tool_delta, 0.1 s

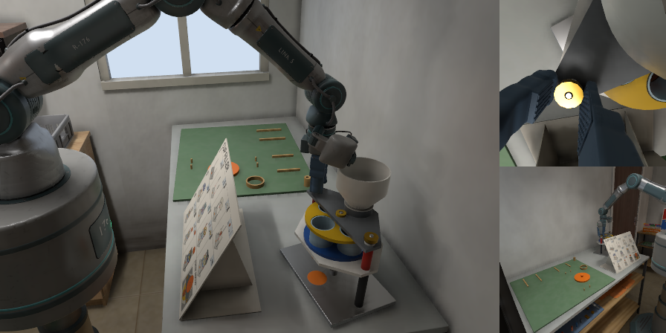R 164 511 801, 0 100 0, -35 0 -94, 29. Base. Camera 733, -1 49 87, 100 1 0

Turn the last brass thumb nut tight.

R493498500500500556494 B500500500
